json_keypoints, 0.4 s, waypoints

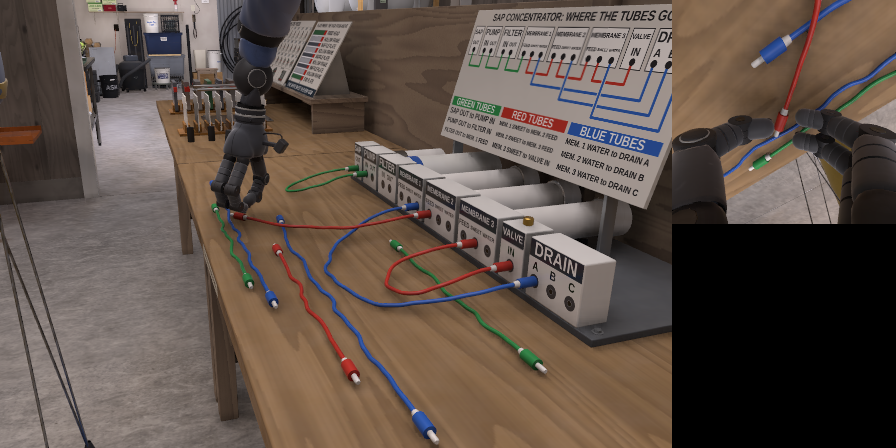R 552 -200 29, -13 4 -99, -84 -54 8, 22, tips 0 -23 159, 15 22 160, -15 21 160. Base. Camera 63 -1278 391, 53 79 -32, 83 -56 0
{"arm": {"points": [567.4, -205.6, 148.1, 570.1, -189.0, 27.4, 534.8, -211.5, 30.8], "thumb": [0.0, -22.9, 158.7], "index": [15.2, 21.9, 160.4], "middle": [-15.2, 21.4, 159.8]}, "base": [0.0, 0.0, 0.000]}

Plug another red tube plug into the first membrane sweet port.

{"arm": {"points": [569.0, -210.0, 123.1, 569.5, -191.6, 2.7, 534.3, -214.1, 6.4], "thumb": [0.0, -23.2, 158.8], "index": [15.2, 21.7, 160.5], "middle": [-15.2, 21.6, 159.5]}}
